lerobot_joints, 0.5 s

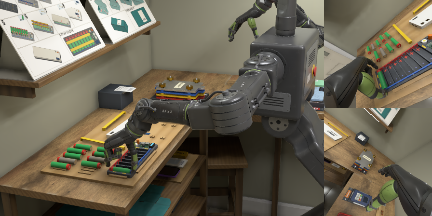R joints -40 76 92 136 98 -102 32, 266 -380 267, 0 0 -100, 100 0 0, 96, tips 15 -12 123, 21 106 124, 4 106 125, -13 107 122, -28 104 102. L joints 88 96 -102 119 58 -46 42, 406 437 41, 2 0 -100, -99 -10 -2, 48, tips 15 -4 124, 15 -89 125, 7 -44 66, -10 -42 57, -22 -42 53. Torso joints 346. Base. Camera -307 1585 721, 41 -84 -35, -90 -43 -3
{"right_j1.pos": -40.1, "right_j2.pos": 75.6, "right_j3.pos": 92.1, "right_j4.pos": 136.0, "right_j5.pos": 98.5, "right_j6.pos": -102.4, "right_j7.pos": 32.5, "right_grip.pos": 100, "right_thumb_x.pos": 14.9, "right_thumb_y.pos": -12.0, "right_thumb_z.pos": 123.1, "right_index_x.pos": 21.1, "right_index_y.pos": 105.6, "right_index_z.pos": 124.2, "right_middle_x.pos": 3.9, "right_middle_y.pos": 106.3, "right_middle_z.pos": 125.3, "right_ring_x.pos": -12.5, "right_ring_y.pos": 106.7, "right_ring_z.pos": 121.6, "right_little_x.pos": -28.2, "right_little_y.pos": 104.4, "right_little_z.pos": 102.2, "left_j1.pos": 88.0, "left_j2.pos": 95.7, "left_j3.pos": -102.3, "left_j4.pos": 118.6, "left_j5.pos": 58.3, "left_j6.pos": -45.8, "left_j7.pos": 41.8, "left_grip.pos": 50, "left_thumb_x.pos": 15.0, "left_thumb_y.pos": -3.6, "left_thumb_z.pos": 124.3, "left_index_x.pos": 15.2, "left_index_y.pos": -88.9, "left_index_z.pos": 125.4, "left_middle_x.pos": 6.5, "left_middle_y.pos": -44.4, "left_middle_z.pos": 65.5, "left_ring_x.pos": -9.9, "left_ring_y.pos": -42.2, "left_ring_z.pos": 57.4, "left_little_x.pos": -21.9, "left_little_y.pos": -41.8, "left_little_z.pos": 52.9, "t1.pos": 345.6, "forward.pos": 0.0, "left.pos": 0.0, "turn_left.pos": 0.0}

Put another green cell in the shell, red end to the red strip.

{"right_j1.pos": -40.1, "right_j2.pos": 75.6, "right_j3.pos": 92.1, "right_j4.pos": 135.9, "right_j5.pos": 98.4, "right_j6.pos": -102.4, "right_j7.pos": 32.5, "right_grip.pos": 100, "right_thumb_x.pos": 14.9, "right_thumb_y.pos": -12.0, "right_thumb_z.pos": 123.1, "right_index_x.pos": 21.1, "right_index_y.pos": 105.6, "right_index_z.pos": 124.3, "right_middle_x.pos": 3.9, "right_middle_y.pos": 106.3, "right_middle_z.pos": 125.3, "right_ring_x.pos": -12.6, "right_ring_y.pos": 106.7, "right_ring_z.pos": 121.6, "right_little_x.pos": -28.2, "right_little_y.pos": 104.3, "right_little_z.pos": 102.2, "left_j1.pos": 88.5, "left_j2.pos": 87.2, "left_j3.pos": -99.0, "left_j4.pos": 107.6, "left_j5.pos": 65.1, "left_j6.pos": -47.0, "left_j7.pos": 36.2, "left_grip.pos": 51, "left_thumb_x.pos": 14.9, "left_thumb_y.pos": -2.6, "left_thumb_z.pos": 124.3, "left_index_x.pos": 15.2, "left_index_y.pos": -89.6, "left_index_z.pos": 125.4, "left_middle_x.pos": 6.5, "left_middle_y.pos": -43.3, "left_middle_z.pos": 74.4, "left_ring_x.pos": -9.8, "left_ring_y.pos": -39.2, "left_ring_z.pos": 64.6, "left_little_x.pos": -21.0, "left_little_y.pos": -39.1, "left_little_z.pos": 58.3, "t1.pos": 345.6, "forward.pos": 0.0, "left.pos": 0.0, "turn_left.pos": 0.0}
